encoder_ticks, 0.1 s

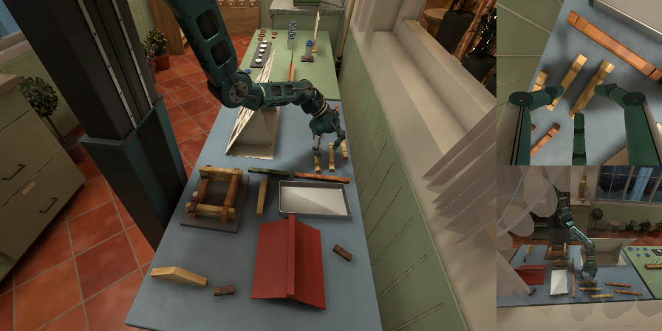R joints -42 11 65 -46 -44 -114, 445 233 66, 17 0 -98, -98 -2 -18, 56, tips 0 -37 153, 31 18 153, -31 18 153. Torso joints 813. Base. Camera 302 -478 666, -14 69 -71, 98 17 -3
1569,2170,2791,1523,1546,749,56,0,-37,153,31,18,153,-31,18,153,813,0,0,2048

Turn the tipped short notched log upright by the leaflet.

1570,2179,2763,1509,1560,768,56,0,-37,153,31,18,152,-32,18,153,813,0,0,2048
